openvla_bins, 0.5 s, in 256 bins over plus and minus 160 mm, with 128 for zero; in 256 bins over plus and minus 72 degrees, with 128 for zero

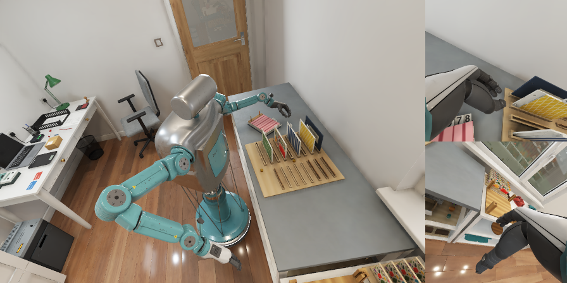R 50 480 831, 20 71 68, 91 13 -40, 96, tips 15 -12 123, 21 106 124, 4 106 125. L 528 -185 1449, 40 85 -34, -86 23 -45, 18, tips 15 -31 124, 21 -63 126, 4 -63 126. Base. Camera 1076, -20 -71 -68

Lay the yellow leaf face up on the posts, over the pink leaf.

128 128 128 128 128 128 255 128 128 128 128 128 128 128 128 128 160 161 107 126 166 123 47 128 128 128 128 128 128 128 128 128 128 128 128
